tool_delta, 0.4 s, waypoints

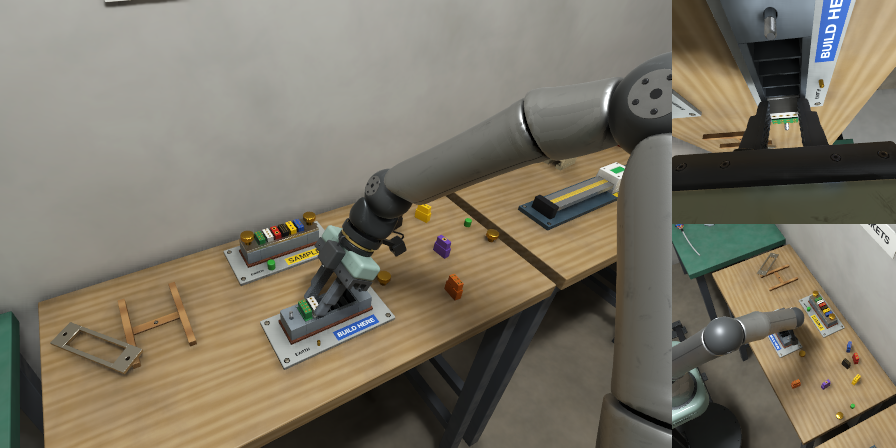R -14 573 488, -49 83 -28, 49 0 -87, 28. Camera 632, 2 64 77, 100 -3 0

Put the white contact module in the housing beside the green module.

R500500500500500500510
